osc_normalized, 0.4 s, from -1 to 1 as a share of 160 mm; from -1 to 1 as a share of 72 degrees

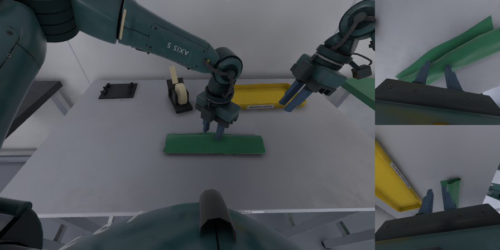R 493 -225 126, -3 26 -96, -99 -15 -1, 22. L 430 -21 44, 0 0 -100, -62 -78 0, 37. Base. Head 8 45. Camera 109 11 391, 70 10 -71, 14 -99 0

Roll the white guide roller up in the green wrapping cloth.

[0.000, 0.000, 0.000, 0.000, 0.000, 0.000, 0.60, 0.090, 0.010, 0.092, 0.000, 0.000, 0.000, 0.33, 0.000, 0.000, 0.000, 0.000, 0.000]
